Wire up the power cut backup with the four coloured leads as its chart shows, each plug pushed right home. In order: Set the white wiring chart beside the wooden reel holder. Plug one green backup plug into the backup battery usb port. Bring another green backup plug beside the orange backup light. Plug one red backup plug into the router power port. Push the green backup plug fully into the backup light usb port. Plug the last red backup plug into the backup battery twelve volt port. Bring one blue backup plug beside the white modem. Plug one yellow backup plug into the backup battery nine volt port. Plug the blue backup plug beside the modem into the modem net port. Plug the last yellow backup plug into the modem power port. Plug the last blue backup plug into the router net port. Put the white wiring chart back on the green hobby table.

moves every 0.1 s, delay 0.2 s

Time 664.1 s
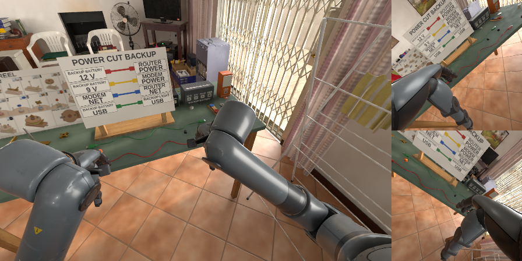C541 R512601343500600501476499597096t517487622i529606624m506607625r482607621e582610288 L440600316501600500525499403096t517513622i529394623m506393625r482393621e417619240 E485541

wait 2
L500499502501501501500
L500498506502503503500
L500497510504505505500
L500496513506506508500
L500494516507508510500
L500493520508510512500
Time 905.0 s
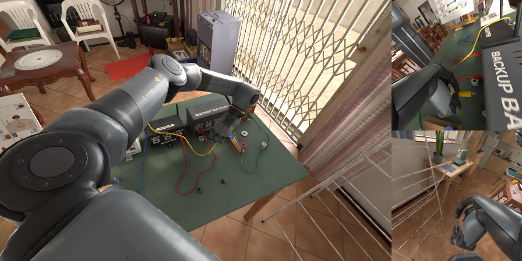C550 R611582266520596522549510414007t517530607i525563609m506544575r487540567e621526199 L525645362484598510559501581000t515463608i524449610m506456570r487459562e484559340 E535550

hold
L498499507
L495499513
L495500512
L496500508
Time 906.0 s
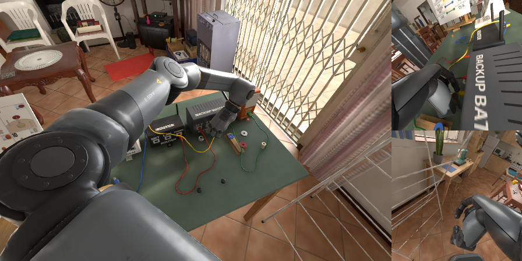C550 R611582266519596522549510414007t517530607i525563609m506544575r487540567e620526199 L523645368484598511559501581000t515462608i524449610m506456570r487459562e484561340 E535550

hold
L498500504
L497500508
L495500511
L494500514i499507496
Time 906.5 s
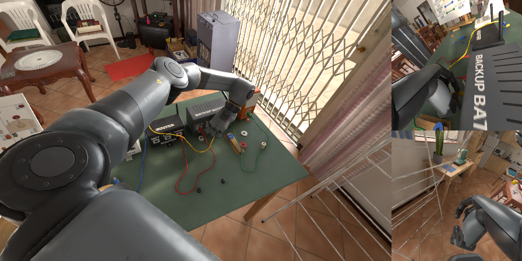C550 R611582266519596522549510414007t517530607i525563609m506544575r487540567e620526199 L523645368484598510559501581000t515462608i524448610m506456571r487459563e485561340 E535550

L494501515t503495498i499509495
L494501512
L495501509t504495497i499511493m500500499r500500499
L497501504
L498501500t504494496i499512492
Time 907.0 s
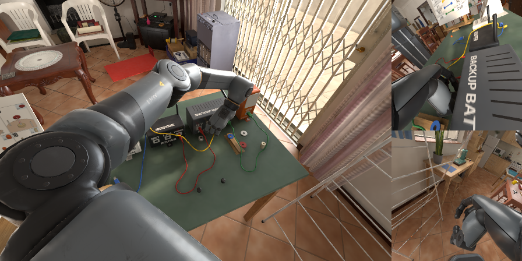C550 R611582266519596522549510414007t517530607i525563609m506544575r487540567e620526200 L522645371484598510559501581000t514461608i524446611m506456571r487459563e486562340 E535550

L499501499
Lt504491496i499512493
hold
Lt505490495i499512492m500500499r500500499
hold
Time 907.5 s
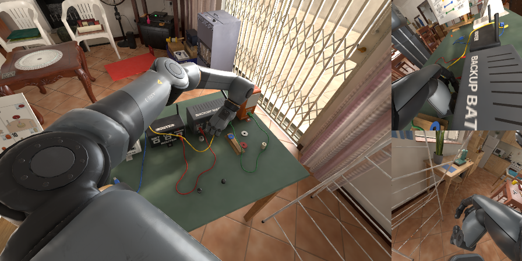C550 R611582266520596522549510414007t517530607i525563609m506544575r487540567e620526199 L522645370484598511559501581000t514462607i524448611m506456570r487459562e485561339 E535550

L501501497t505488494i499513491m500500499
L502501494
Lt505487493i499514489m500500499r500499499
L502499496i499514489
Lt505486492i499515489m500500499
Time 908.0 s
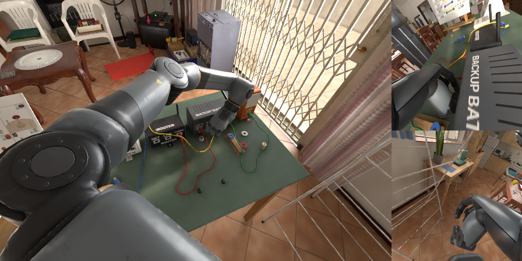C550 R611582266520596522549509414007t517530607i525563609m506544575r487540567e621526198 L522645368484598511559501581000t515462608i524449610m506456569r487459561e485561339 E535550

L503499496t505485492i499515488m500500499r500500499
hold
Lt504490494i499509492m500500501r500501501
L503497495t503500499i501497497m500501505r500501504
L504485492t502507501i501489499m500500506r500501506
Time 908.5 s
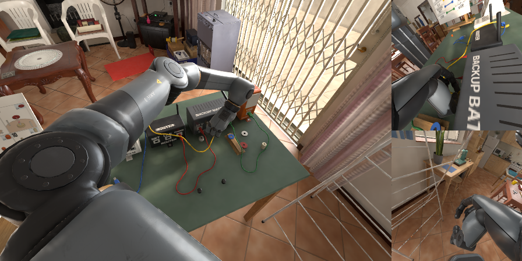C550 R611582266520596522549509414007t517530607i525563609m506544575r487540567e621526198 L522645368484598511559501581000t515462608i524449610m506456568r487459560e485561339 E535550

L505471489t501508501i501488500m500500506r500501505e492477505
L501460490500504500500t501507500m500500503e490469507
L497458492500509500500t500503499r500500501
L492458496499514500500
L487459499499517499500
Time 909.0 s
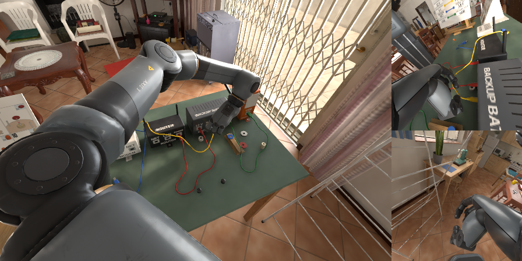C550 R611582266519596522549510414007t517530607i525563609m506544575r487540567e621526199 L523630364485598512564500577007t517470608i525437609m506456575r487460566e479548342 E535550

L484461501499518499500i500501500
L483462503499518500500
L483461503499518500500
L484462503499518500500
L484462503499518500500e480469492
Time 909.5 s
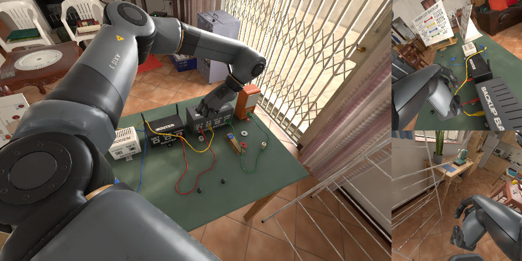C550 R611582266519596522549510414007t517530607i525563609m506544575r487540567e621526199 L515609365492598515586499552007t517470607i525438609m506456575r487460567e467532342 E535550

L483462503499518500500e480466489
L483462503499518500500e480467487
L483462503499518500500e477472486
L483462503499518500500e474479486
L483462503499518500500
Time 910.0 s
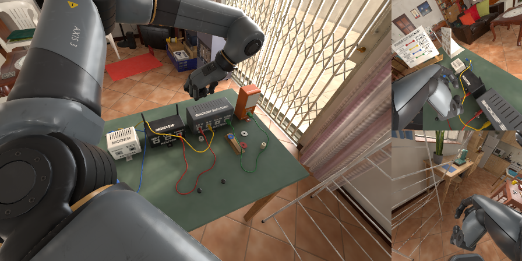C550 R611582266519596522549510414007t517530607i525563609m506544575r487540567e621526199 L506588367498599516598499519007t517470607i525438609m506456575r487460567e455516336 E535550

L483462503499518500500
L483462503499518500500
L483462503499518500500
L483462504499518501500
L483462504499518501500
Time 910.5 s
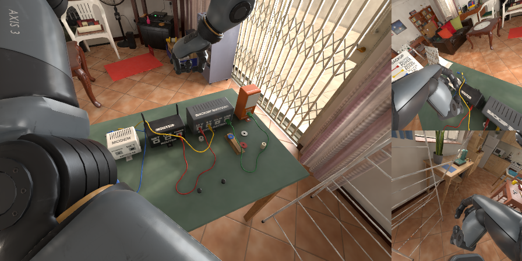C550 R611582266519596522549510414007t517530607i525563609m506544575r487540567e621526199 L497568369505599513599497485007t517470607i525438609m506456575r487460567e439510329 E535550

L484462503499518500500
L484462503499518500500
L483462504499518501500e479500485
L483462504499518501500e481499485
L483462503499519501500e482502486
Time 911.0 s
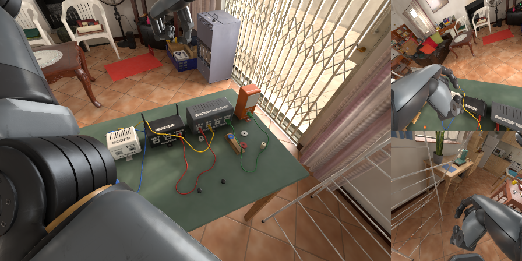C550 R611582266519596522549510414007t517530607i525563609m506544575r487540567e621526199 L488547371508599509588497452007t517470607i525438609m506456575r487460567e426510321 E535550

L483462503499518501500e484504489
L485465503499517500500e488504492
L491479502499511500500
L497493501
hold
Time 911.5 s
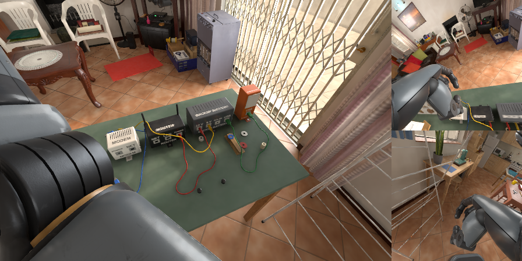C550 R611582266520596522549510414007t517530607i525563609m506544575r487540567e621526199 L481529372510599504569496428007t517470607i525438609m506456575r487460567e419512316 E535550

hold
hold
hold
B500500502
B500500506
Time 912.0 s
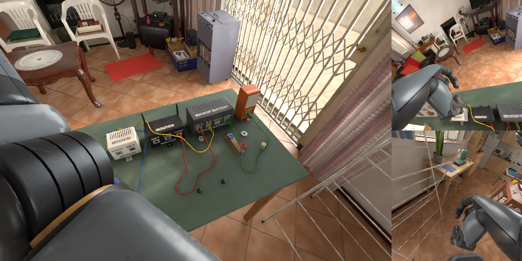C550 R611582266520596522549510414007t517530607i525563609m506544575r487540567e621526199 L481529373510599504569496428007t517470607i525438609m506456575r487460567e418512316 E535550

B500500513
B500500522
L498500500 B500500529
R499499501 B500500535
L498500500 B500500541
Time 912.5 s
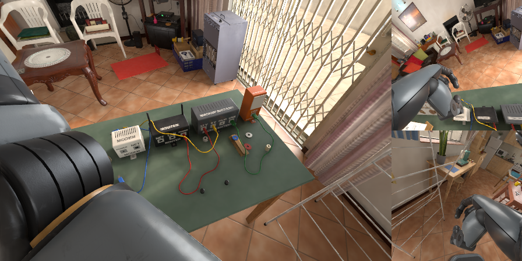C550 R611582266519596522549510414007t517530607i525563609m506544575r487540567e620526199 L481529373509599504569496428007t517470607i525438609m506456575r487460567e418512316 E535550

B500500547
R499500500 B500500553
L499500500 B500500558
B500500563
B500500567
